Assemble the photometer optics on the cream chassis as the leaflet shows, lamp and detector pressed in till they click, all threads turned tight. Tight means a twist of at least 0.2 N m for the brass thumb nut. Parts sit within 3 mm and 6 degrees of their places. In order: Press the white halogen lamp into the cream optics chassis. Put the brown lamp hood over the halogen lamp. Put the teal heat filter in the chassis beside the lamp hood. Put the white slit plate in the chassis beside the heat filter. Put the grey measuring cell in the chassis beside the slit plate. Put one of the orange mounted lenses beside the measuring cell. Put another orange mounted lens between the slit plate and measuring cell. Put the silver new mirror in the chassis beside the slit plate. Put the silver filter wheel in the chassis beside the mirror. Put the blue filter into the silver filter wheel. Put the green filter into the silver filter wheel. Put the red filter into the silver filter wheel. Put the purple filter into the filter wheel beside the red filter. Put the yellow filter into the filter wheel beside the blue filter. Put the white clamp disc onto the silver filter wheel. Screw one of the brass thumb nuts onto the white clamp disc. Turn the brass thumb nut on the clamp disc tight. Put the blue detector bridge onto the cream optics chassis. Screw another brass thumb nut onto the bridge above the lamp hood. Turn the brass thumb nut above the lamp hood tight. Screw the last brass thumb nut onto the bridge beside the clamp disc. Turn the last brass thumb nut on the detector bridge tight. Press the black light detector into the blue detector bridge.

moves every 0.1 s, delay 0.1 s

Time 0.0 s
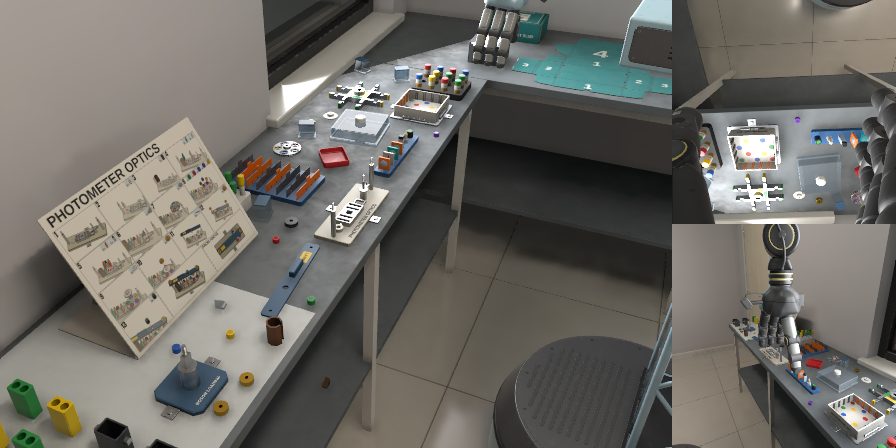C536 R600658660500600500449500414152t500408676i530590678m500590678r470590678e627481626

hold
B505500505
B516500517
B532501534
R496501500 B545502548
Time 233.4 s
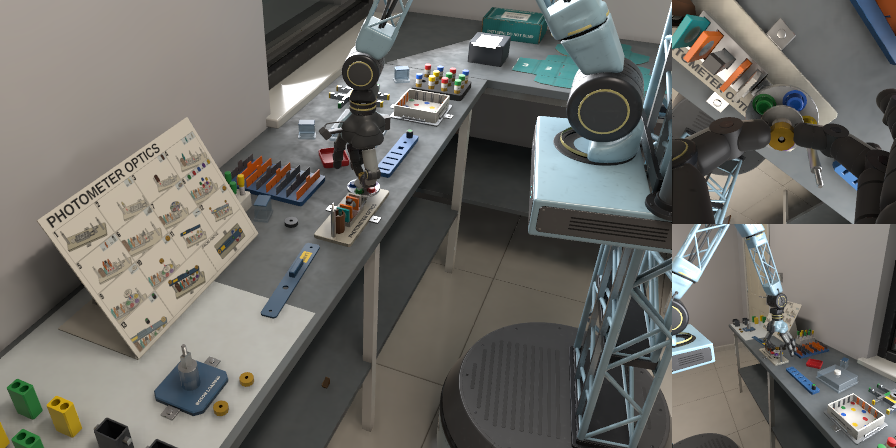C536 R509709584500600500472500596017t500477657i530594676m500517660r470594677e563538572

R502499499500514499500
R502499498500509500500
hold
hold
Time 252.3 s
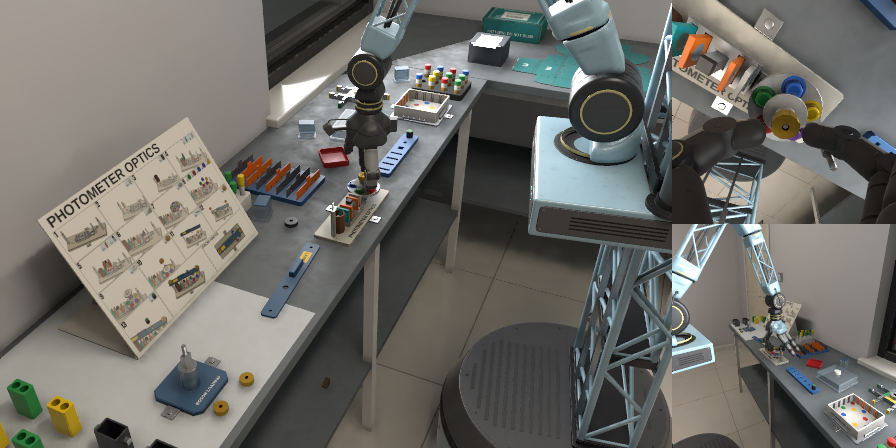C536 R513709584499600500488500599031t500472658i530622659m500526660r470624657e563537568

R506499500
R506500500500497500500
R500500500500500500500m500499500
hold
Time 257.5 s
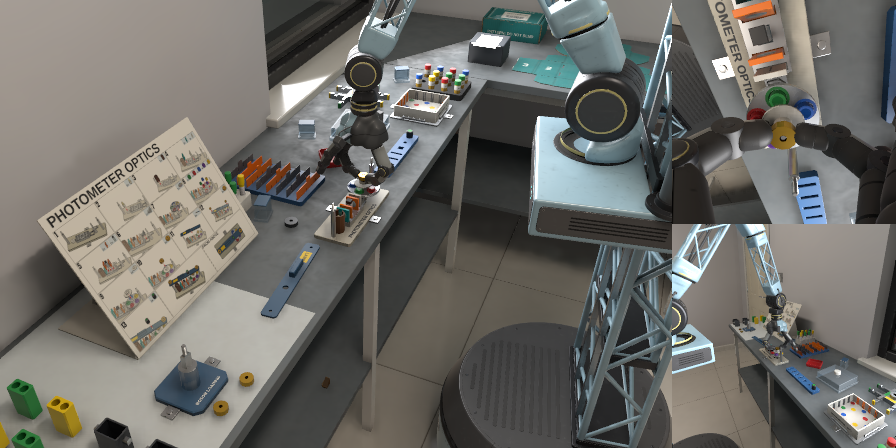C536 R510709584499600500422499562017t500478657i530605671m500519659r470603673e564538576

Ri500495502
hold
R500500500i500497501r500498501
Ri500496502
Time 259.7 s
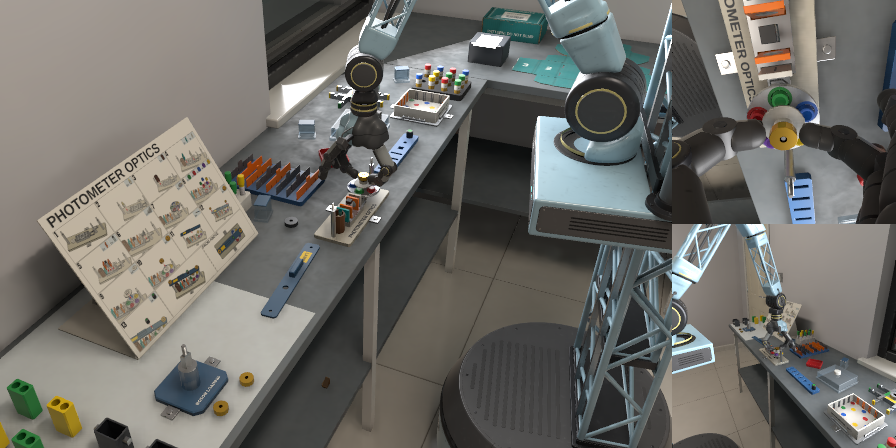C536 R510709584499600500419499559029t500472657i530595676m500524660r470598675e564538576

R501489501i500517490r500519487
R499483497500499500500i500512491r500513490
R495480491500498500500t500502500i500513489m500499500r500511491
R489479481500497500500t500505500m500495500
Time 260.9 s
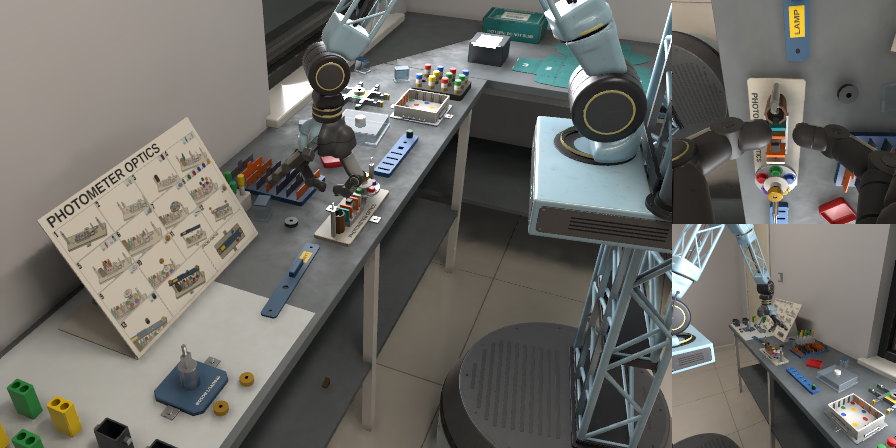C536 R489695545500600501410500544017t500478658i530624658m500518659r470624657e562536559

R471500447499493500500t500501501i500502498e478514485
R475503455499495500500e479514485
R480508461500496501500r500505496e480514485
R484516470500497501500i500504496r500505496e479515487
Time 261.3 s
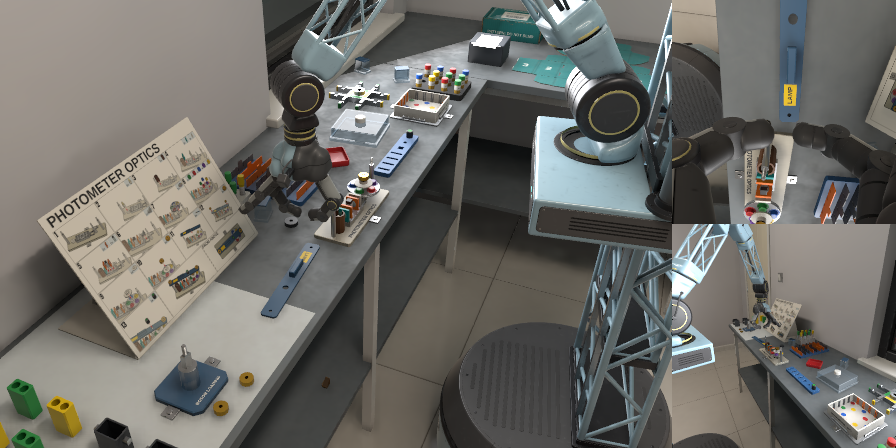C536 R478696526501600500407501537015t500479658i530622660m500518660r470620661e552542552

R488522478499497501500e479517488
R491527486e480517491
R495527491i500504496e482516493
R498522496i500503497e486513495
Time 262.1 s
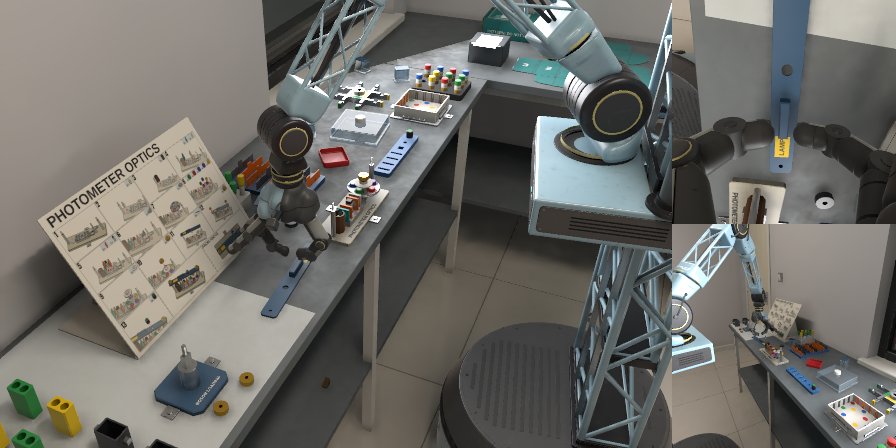C536 R472712515500600500406500533016t500479658i530621660m500518660r470625657e539553545

Ri500503497
hold
R499506500
R499514499500501500500i500503497
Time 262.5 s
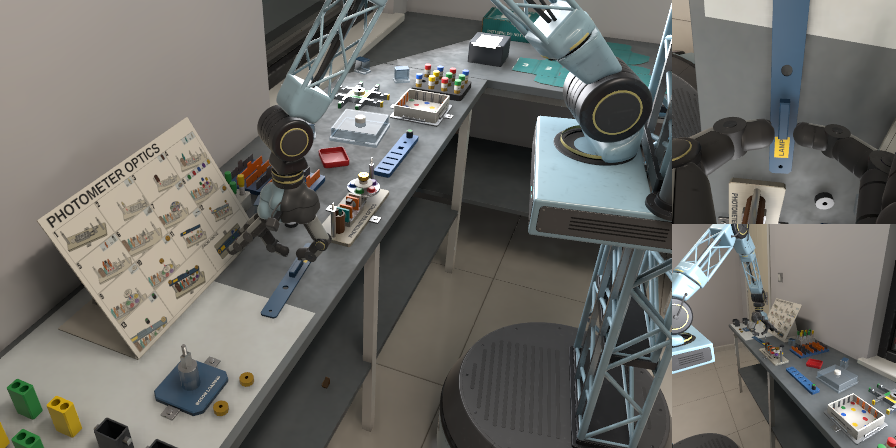C536 R472712515500600500406500533016t500479658i530620661m500518660r470625657e539553545

R499519498
R499519498
R500515499i500503497
R500512500
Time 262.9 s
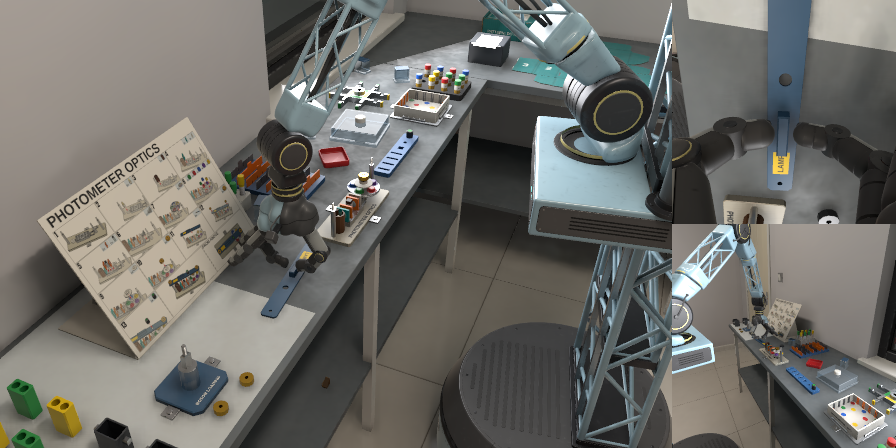C536 R471719514500600500406500534016t500479658i530619662m500518660r470625657e535557543

R500507500i500503497
Ri500503497
hold
hold
Rt500501500i500509492m500499500
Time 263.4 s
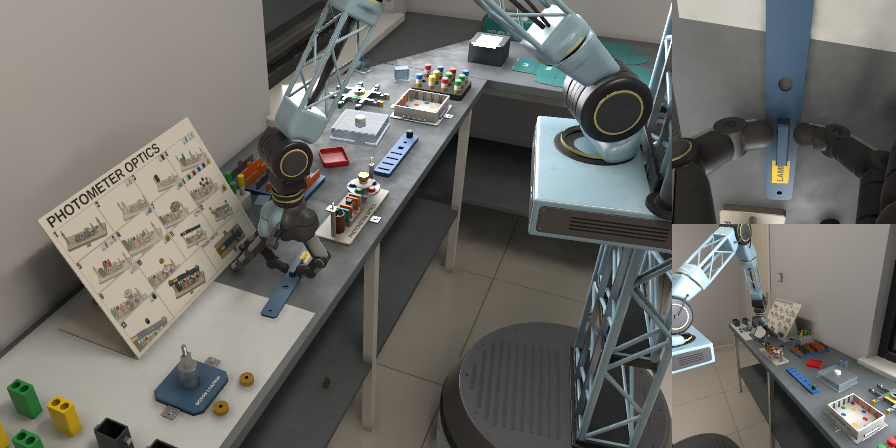C536 R471722514500600500406500534016t500479658i530616665m500518660r470625657e533559543

Rt500505500i500509492m500495500
hold
Rt500505500m500495500
Rt500504500m500495500
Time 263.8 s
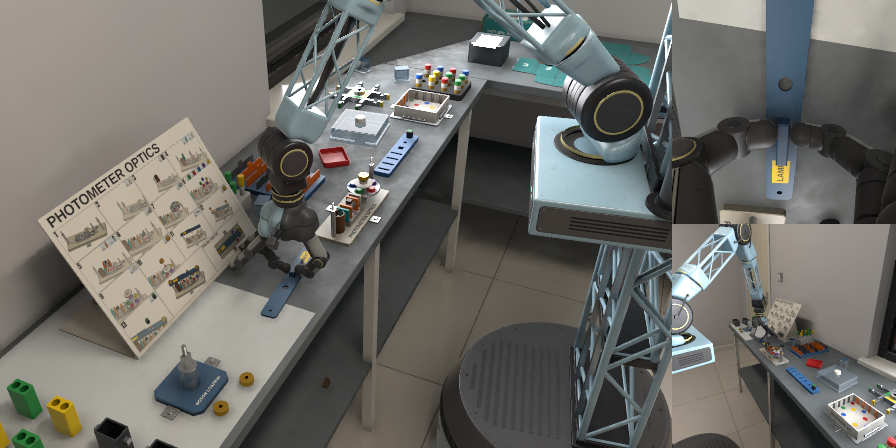C536 R471722514500600500406500534008t500483658i530620661m500514660r470625657e533559543

Rt500500499m500498499
Rt500501498i500503497m500495497r500498501
R500496500t500503498i500502498m500493497r500497503
R500491500i500501499m500494497r500495504
R501484500r500494505
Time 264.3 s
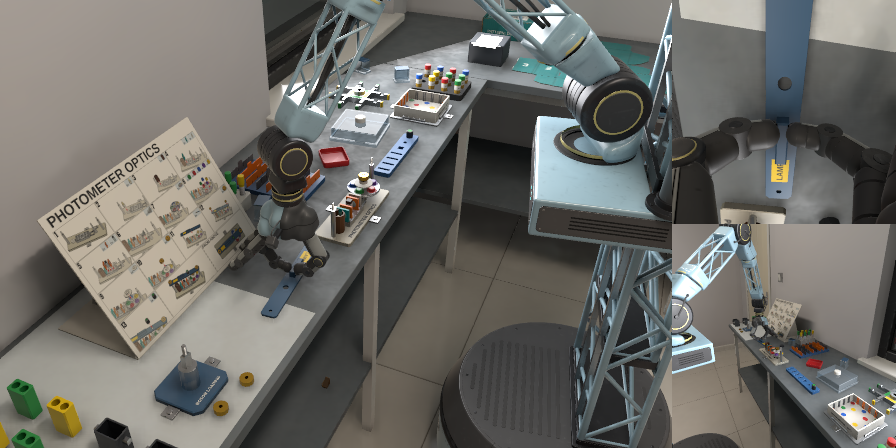C536 R471721514500600500406500534005t500484658i530619662m500512660r470623658e534559543

R500478500t500504497i500502499m500495497r500497502
R500469501t500505497m500494497r500502498
R500462501i500501499m500493496r500504497
R502461503t500506497i500498501m500492496
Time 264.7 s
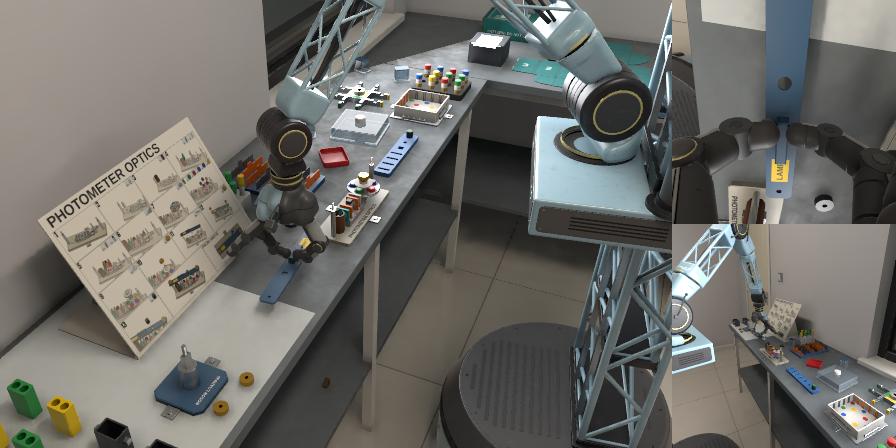C536 R471710514500600500406500534004t500484658i530619662m500512660r470614666e539553544

R504464507i500496503m500491496r500503498
R508471514500492499500t500507496i500495503m500490495
R511476519500482499500i500494504m500489494r500499500
R512483522500473499500t500508496i500494504m500488494r500499501e515490527
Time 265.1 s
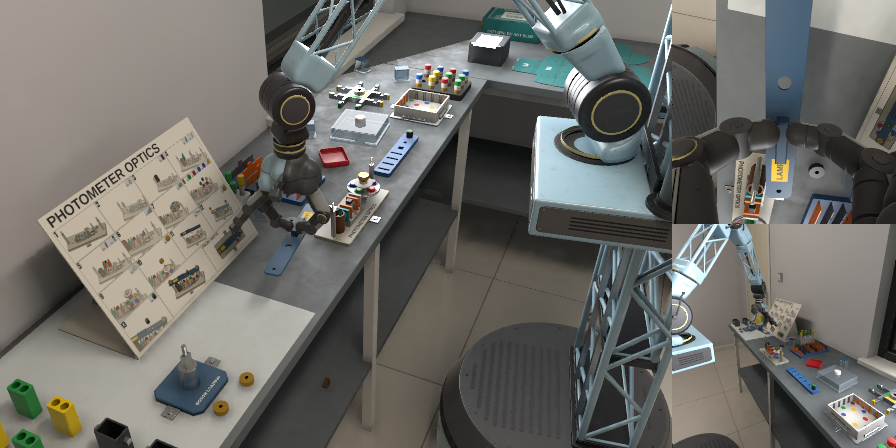C536 R474696518500600500404500527004t500484658i530614665m500512660r470617664e548545548

R512488522500467499500t500509495m500488493r500497502e511494529
R512492521500464499500i500496502m500487493r500495503
R512495521500463498500i500497502m500486492r500498502
R512496521501463498500
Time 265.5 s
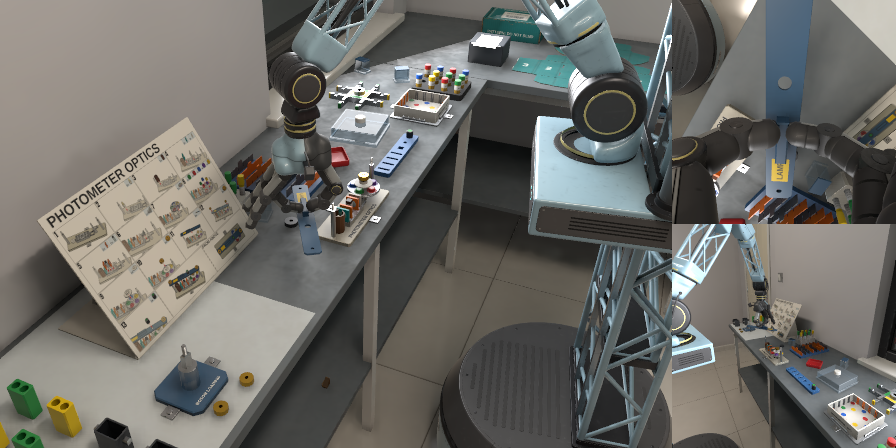C536 R479691527501600500402501478004t500484658i530608669m500512661r470610669e554541559

R512497521501463499500t500510494i500498502m500485491r500505497
R513498521500463499500
R512498521500463499500t500511493i500496502m500483490r500501499
R512499522501463499500t500512493i500497501r500499501
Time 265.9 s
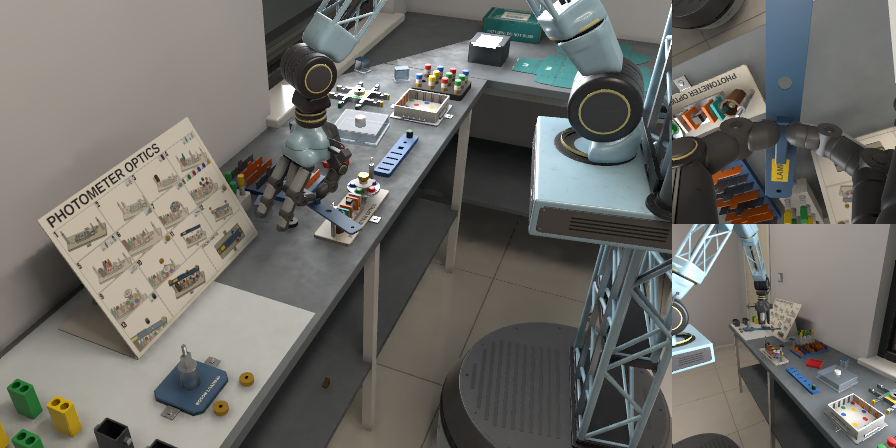C536 R484690536502600501428502431004t500484659i530607671m500512660r470613667e558540568

R513499521501464500500i500497501m500482489r500497502
R513500521501464500500t500513492i500498501m500481488r500496502e511499524
R512500522501464499500i500497502m500480488r500498501
R513501522501463499500t500514491i500497502m500479487r500496502
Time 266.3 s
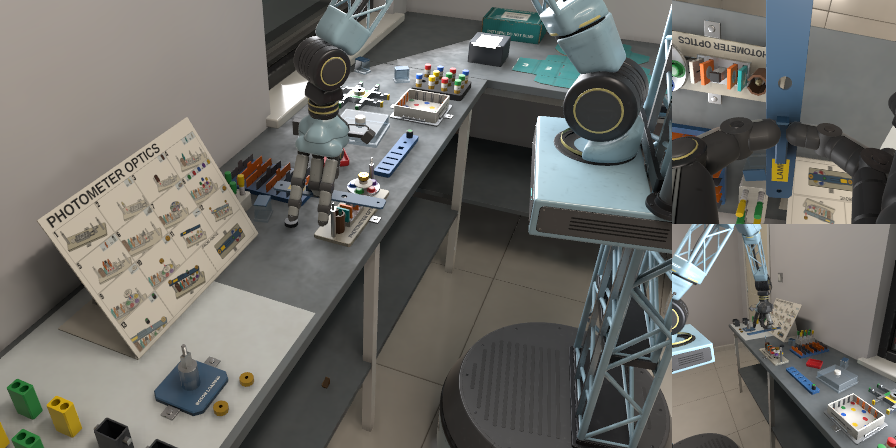C536 R490690545500600503474503403004t500484659i530603672m500512661r470609669e562539577

R513500521501463500500i500497502m500479486r500493504
R513499521501463500500
R513499522501464500500t500515490i500497501m500478485r500493504
R513501522501464500500t500516490i500497501m500477485r500494503
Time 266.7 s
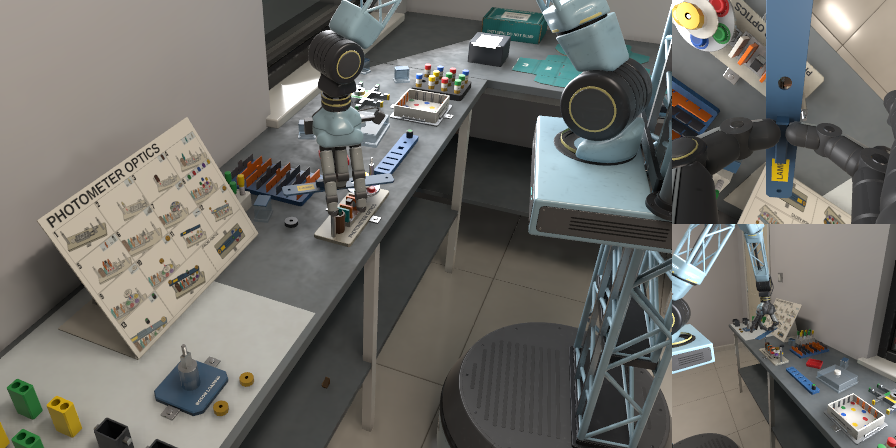C536 R495690554498600505528505404004t500484659i530600674m500512661r470603672e568539587

R513501521500463500500
R512502521500463500500i500498501m500477484r500496502e517505530
R512503521500464501500i500498501r500496502e517507531
R511505519500471501500
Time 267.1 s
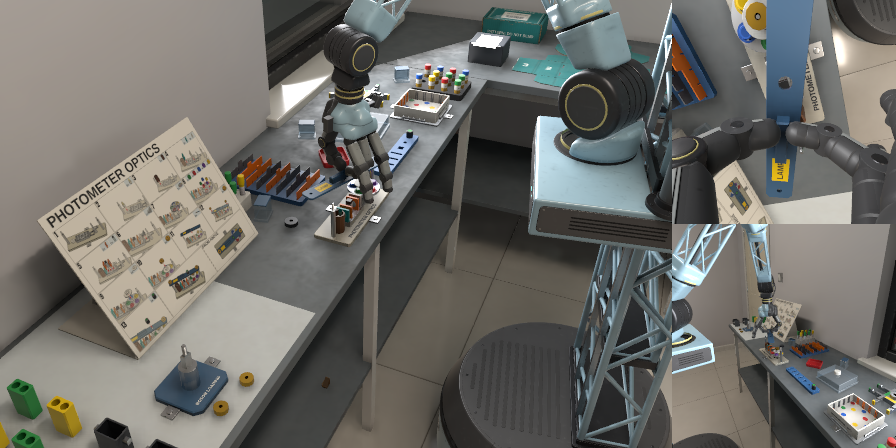C536 R500691563496600503574506433004t500485659i530596675m500512661r470598675e575540597

R510507516500479500500
R507510511500487500500
R504511507500493500500
R503507504
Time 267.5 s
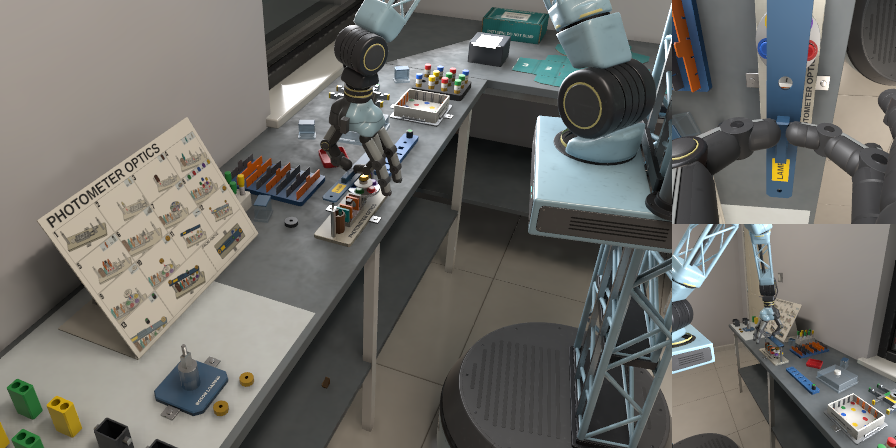C536 R504694569494600502590506456004t500485659i530595676m500512661r470595676e580543607

R501503501
hold
hold
R498500499501499500500
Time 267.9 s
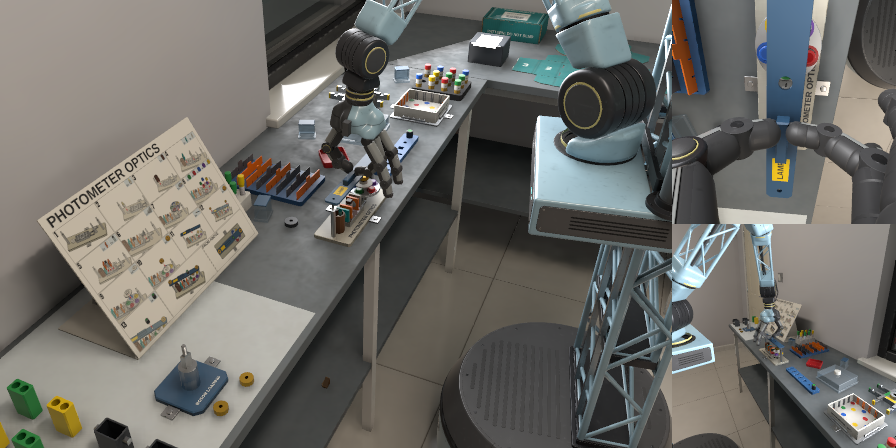C536 R504696570494600502590506457004t500485659i530595676m500512661r470595676e579544608

R497501498501499499500
hold
hold
hold
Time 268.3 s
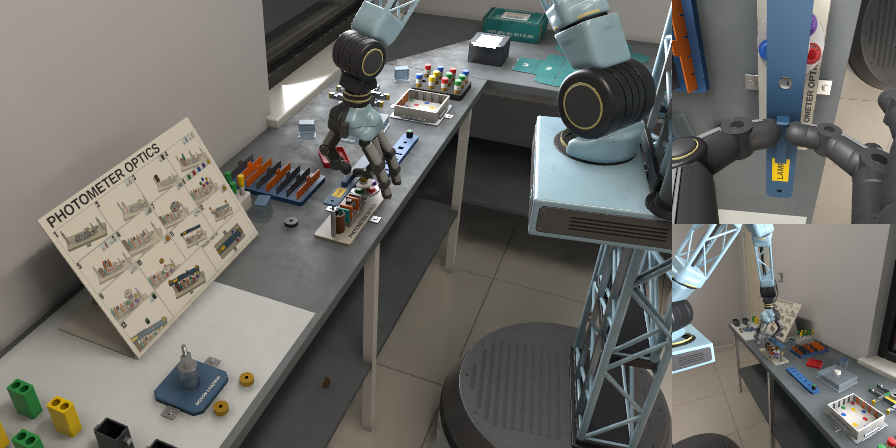C536 R503696569495600503590506458004t500485659i530595676m500512661r470595676e577544607

hold
hold
hold
R501500500
R501502500
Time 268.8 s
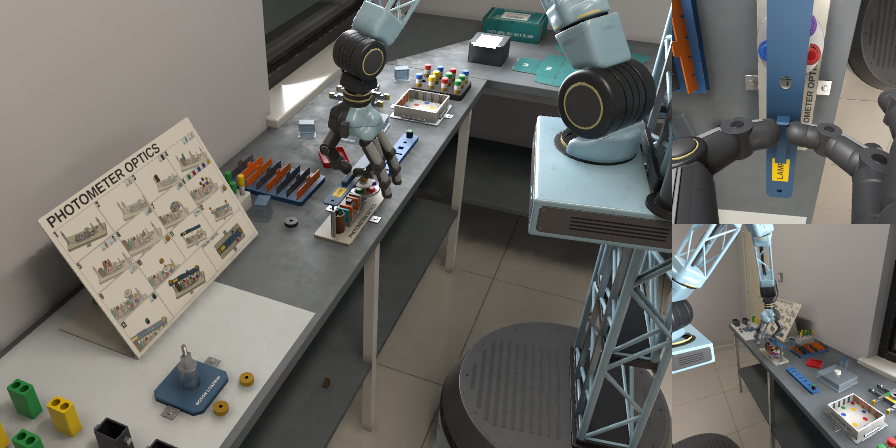C536 R503696569495600503590506458004t500485659i530595676m500512661r470595676e577544607

R501504501
R500505500
R500504500
R500504499
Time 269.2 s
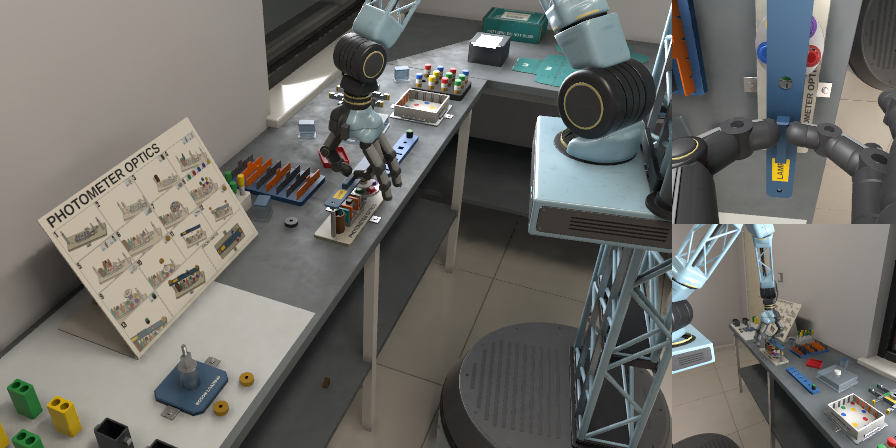C536 R504698569495600503590506458004t500485659i530595676m500512661r470595676e576545608

R500504500
R500505500
R500505500
R500505500
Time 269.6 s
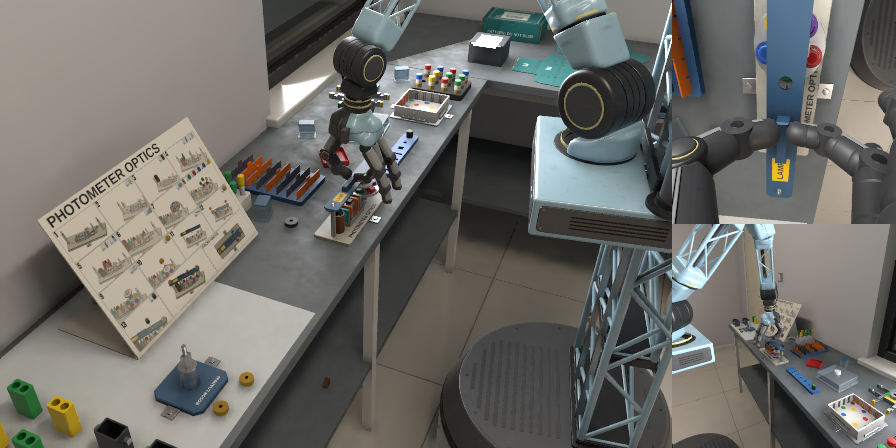C536 R504700569495600503590506458004t500485659i530595676m500512661r470595676e575546608

R500504500
R501502500
hold
hold
